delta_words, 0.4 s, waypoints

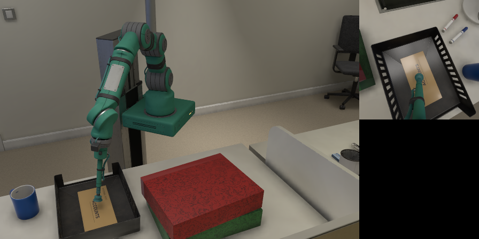R -298 781 909, -11 96 -25, -97 -15 -16, 40. Camera 824, 0 45 89, 100 1 0

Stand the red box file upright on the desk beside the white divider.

R right 103 up 98 near 22 tipnear 19 ccw 9 tipright 1
